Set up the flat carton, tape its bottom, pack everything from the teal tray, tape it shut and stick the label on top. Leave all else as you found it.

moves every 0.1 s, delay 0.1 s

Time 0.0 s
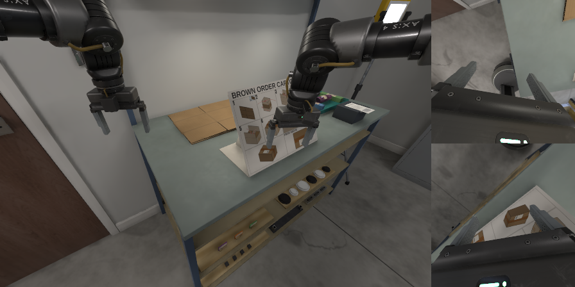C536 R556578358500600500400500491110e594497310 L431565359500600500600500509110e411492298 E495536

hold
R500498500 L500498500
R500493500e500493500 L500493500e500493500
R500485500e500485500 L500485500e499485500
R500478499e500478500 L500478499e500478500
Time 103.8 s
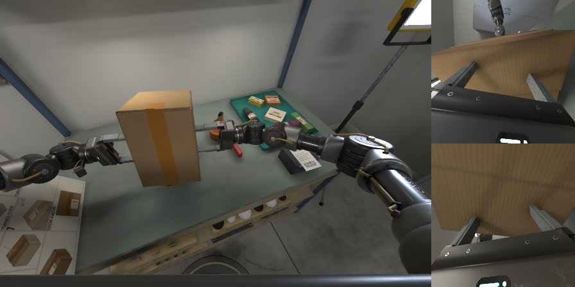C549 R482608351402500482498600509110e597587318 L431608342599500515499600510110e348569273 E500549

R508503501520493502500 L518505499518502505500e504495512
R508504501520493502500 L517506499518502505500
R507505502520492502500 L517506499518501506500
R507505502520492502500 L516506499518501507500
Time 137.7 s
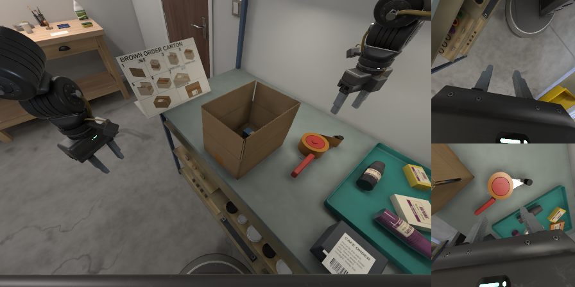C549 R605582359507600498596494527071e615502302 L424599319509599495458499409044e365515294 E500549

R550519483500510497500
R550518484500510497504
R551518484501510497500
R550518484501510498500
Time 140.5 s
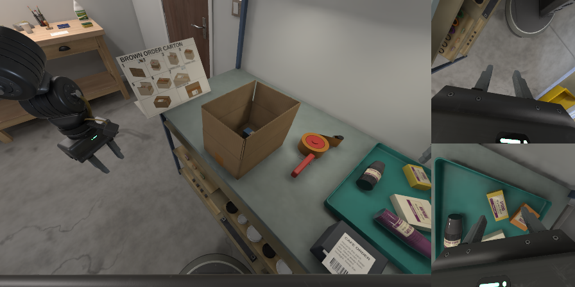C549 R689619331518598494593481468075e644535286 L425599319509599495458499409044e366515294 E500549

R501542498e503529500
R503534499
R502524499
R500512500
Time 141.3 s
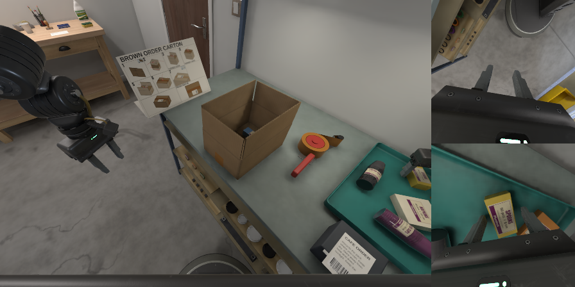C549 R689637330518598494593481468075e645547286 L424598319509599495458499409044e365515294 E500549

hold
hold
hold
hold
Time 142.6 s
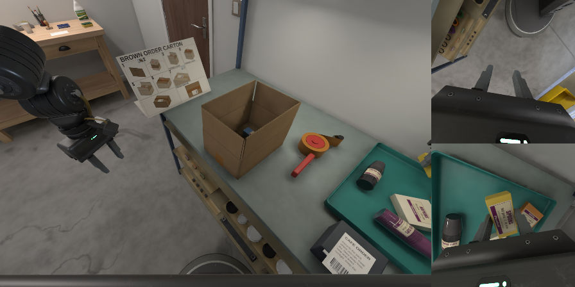C549 R688618330518598494593481468046e646538284 L424598319509599495458499409044e365515294 E500549

hold
hold
R481489505500497499500
R462478510500494499500
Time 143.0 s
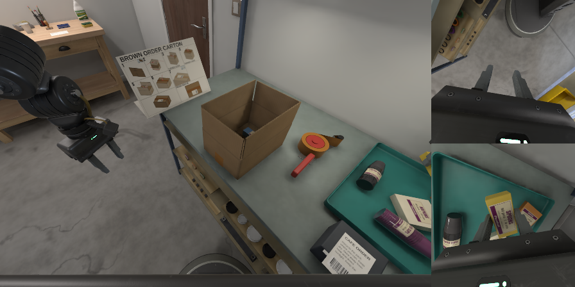C549 R685616331518598494593481469046e646536282 L424598319509599495458499409044e365515294 E500549

R451471512501492498500
R450471511501491498500
R451472511500490499500
R452473512500490499500
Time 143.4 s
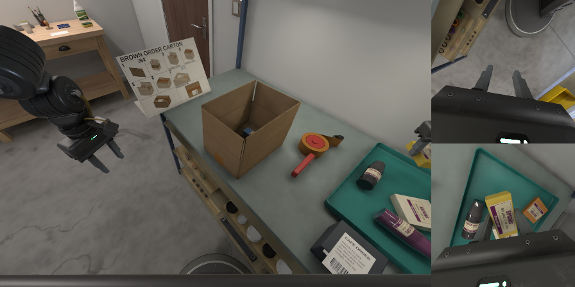C549 R668606335522598497595478479046e647530279 L424598319509599495458499409044e365515294 E500549

R452473513500490499500
R451472512500490499500
R452472512500490500500
R452472512500490500500
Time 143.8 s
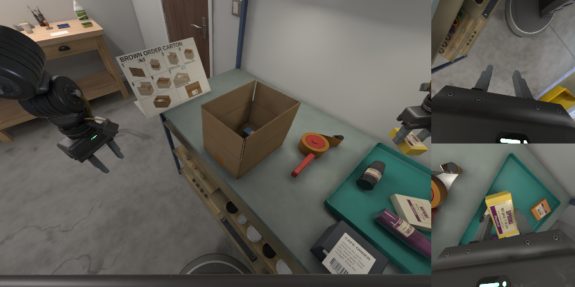C549 R649595340524597501597476493046e642518281 L424598319509599495458499409044e365515294 E500549

R452473512500490500500
R451473512500490500500e475469514
R450474513500490500500e470465513
R450476512499490500500e469469514
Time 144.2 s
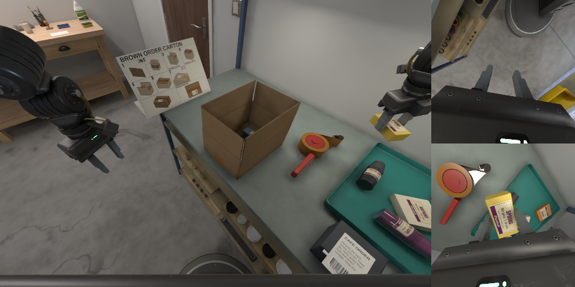C549 R629584345524597504597476507046e633507286 L424598319509599495458499409044e365515294 E500549

R449479512499490500500e470477515
R448482513500490500500e468477514
R448487513500490500500e464478514
R446490513500490501500e464482516
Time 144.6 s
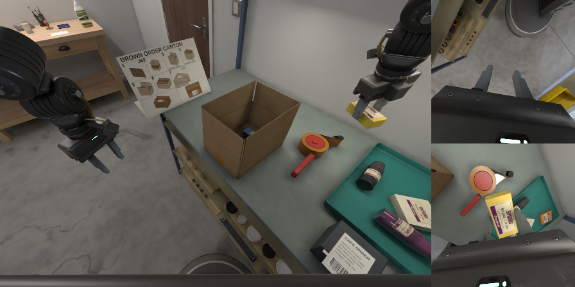C549 R608576350524597507595475521046e621496292 L424599319509599495458499409044e365515294 E500549

R445494513499490501500e466489518
R445496513499490501500e466493519
R446498513499490501500e466495518
R445499513500490501500e464496518
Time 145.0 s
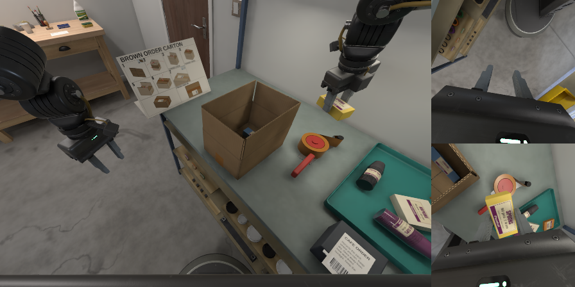C549 R586574356522597510591476535046e606490299 L424599319509599495458499409044e365515294 E500549

R445498513500490501500
R445498513499490501500
R445498513499490502500
R445499513499490502500
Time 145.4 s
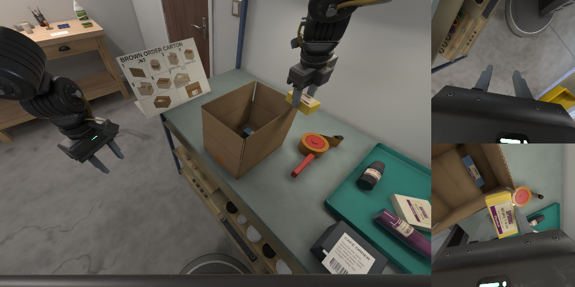C549 R560573362519598511584478549046e586489308 L424599319509599495458499409044e365515294 E500549

R445502513499490501500
R448507512499490501500
R453520510499492501500
R461533509499494501500
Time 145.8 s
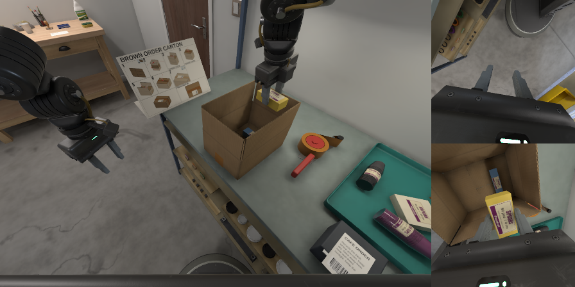C549 R539577367516598512577480560046e569493314 L425599319509599495458499409044e366515294 E500549

R475546506500497501500
R488552504
R497555501
R500555500
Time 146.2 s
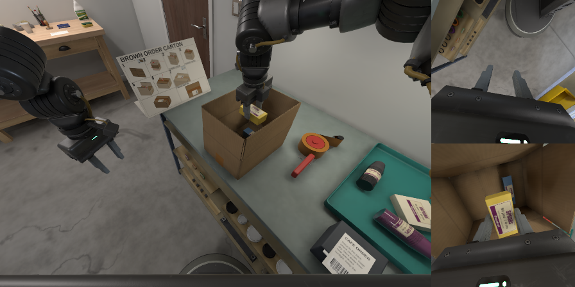C549 R532594368515598512576481562046e565502320 L425599319509599495458499409044e366515294 E500549

R501555499
R500555500
R500555500
R500553500e502543512
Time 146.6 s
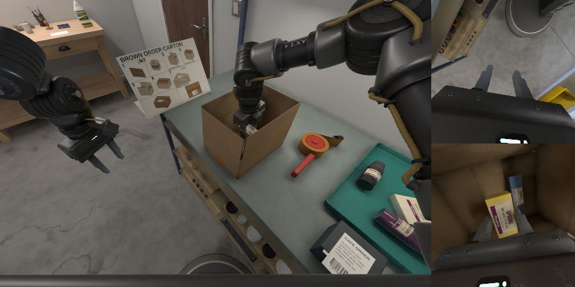C549 R531618368515598512576481562046e564517327 L424599319509599495458499409044e365515294 E500549

R500544499
R501532499
R501521500
R500514499500500500511
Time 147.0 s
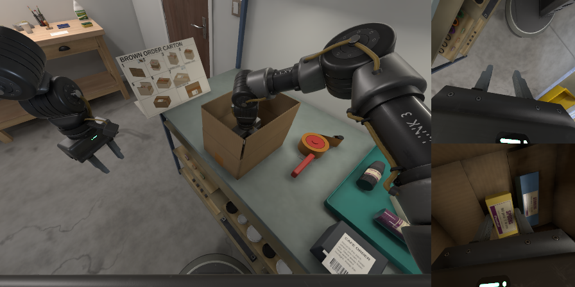C549 R532634368515598512576481562046e564532331 L424598319509599495458499409044e365515294 E500549

R500507500
R500502500
hold
hold
hold
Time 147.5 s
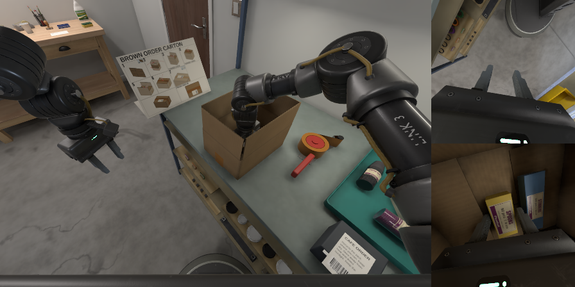C549 R532637368515598512576481562057e563535331 L424599319509599495458499409044e365515294 E500549

hold
hold
hold
R500499500
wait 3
R500480500
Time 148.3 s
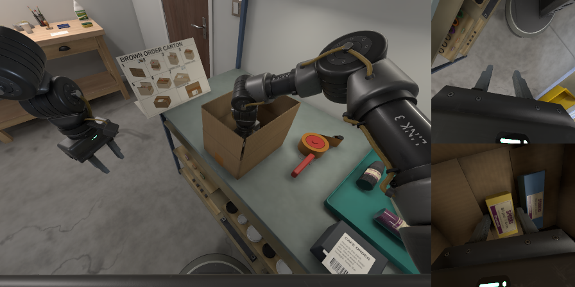C549 R531637368515598512576481562057e563534331 L424599319509599495458499409044e365515294 E500549

R500460500
R500448500
R500450498
R500451499
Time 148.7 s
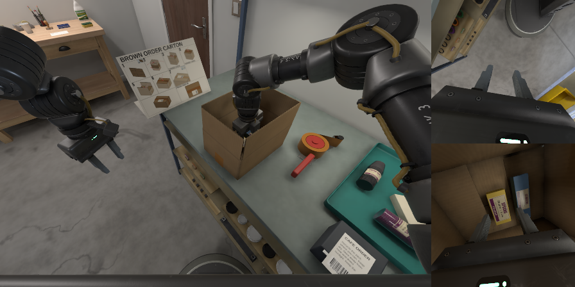C549 R531621368515598512576481562057e565525329 L424599319509599495458499409044e365515294 E500549

R500451500
R500450501
R500451500
R500450499e497468485
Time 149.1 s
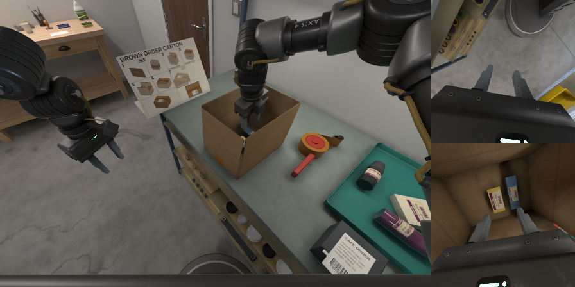C549 R531601368515598512576481562057e566512325 L424599319509599495458499409044e365515294 E500549

R500451499e493465482
R500451500e490463479
R503453499500499500500e494468480
R520467493498494502500e519477484
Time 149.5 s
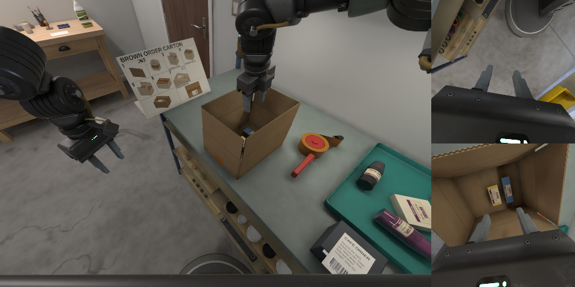C549 R531581368515598512576481562057e564498318 L424599319509599495458499409044e365515294 E500549

R539482487496490504500
R552491484495487505500
R551492485496487505500
R531495490497492503500
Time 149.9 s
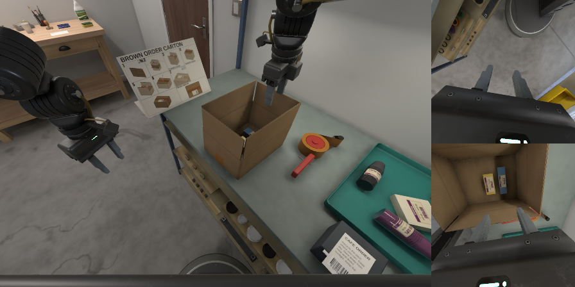C549 R547573363508599509567488574057e579491311 L424599319509599495458499409044e365515294 E500549

hold
hold
hold
R500500500500500500500
